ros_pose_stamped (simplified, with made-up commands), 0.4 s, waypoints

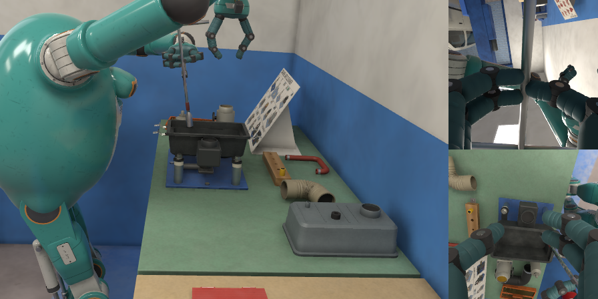R 396 -236 420, 0 0 -100, -100 8 0, 40, tips 0 -29 145, 12 28 147, -12 28 147. L 312 -88 372, -28 -95 -10, 94 -29 16, 1, tips 0 11 129, 12 -7 130, -12 -7 130. Base. Camera -34 -1387 572, 34 89 -32, 94 -33 7
right_pose: {position: {x: 0.3963, y: -0.2355, z: 0.4198}, orientation: {x: -0.677, y: 0.736, z: 0.000, w: 0.002}}
right_gripper: {position: 0.0396}
right_thumb: {thumb_x: 0.0000, thumb_y: -0.0290, thumb_z: 0.1452}
right_index: {index_x: 0.0115, index_y: 0.0276, index_z: 0.1466}
right_middle: {middle_x: -0.0115, middle_y: 0.0276, middle_z: 0.1466}
left_pose: {position: {x: 0.3124, y: -0.0881, z: 0.3723}, orientation: {x: 0.628, y: 0.396, z: -0.503, w: 0.443}}
left_gripper: {position: 0.0008}
left_thumb: {thumb_x: 0.0000, thumb_y: 0.0108, thumb_z: 0.1288}
left_index: {index_x: 0.0115, index_y: -0.0073, index_z: 0.1302}
left_middle: {middle_x: -0.0115, middle_y: -0.0071, middle_z: 0.1304}
base: {forward: 0.0000, left: 0.0000, turn_left: 0.000}

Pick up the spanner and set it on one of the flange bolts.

right_pose: {position: {x: 0.3462, y: -0.1515, z: 0.4440}, orientation: {x: -0.676, y: 0.737, z: 0.000, w: 0.001}}
right_gripper: {position: 0.0401}
right_thumb: {thumb_x: 0.0000, thumb_y: -0.0293, thumb_z: 0.1453}
right_index: {index_x: 0.0115, index_y: 0.0280, index_z: 0.1467}
right_middle: {middle_x: -0.0115, middle_y: 0.0280, middle_z: 0.1467}
left_pose: {position: {x: 0.3114, y: -0.1045, z: 0.3201}, orientation: {x: 0.562, y: 0.426, z: -0.565, w: 0.427}}
left_gripper: {position: 0.0000}
left_thumb: {thumb_x: 0.0000, thumb_y: -0.0093, thumb_z: 0.1141}
left_index: {index_x: 0.0115, index_y: 0.0127, index_z: 0.1132}
left_middle: {middle_x: -0.0115, middle_y: 0.0107, middle_z: 0.1174}
base: {forward: 0.0001, left: -0.0004, turn_left: -0.001}
